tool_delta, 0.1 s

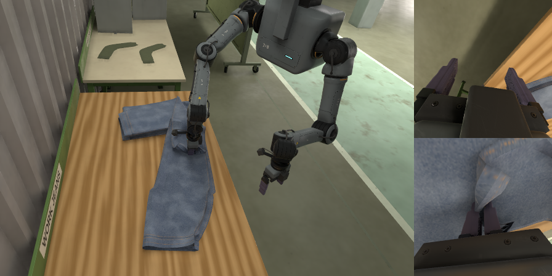R 31 981 1057, -2 98 21, -12 -21 97, 12. L 368 863 766, 4 100 3, -82 5 -57, 92. Base. Camera 1810, 7 64 77, 99 -12 0

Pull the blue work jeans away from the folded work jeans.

R501490500510500500540 L499500500 B500500500
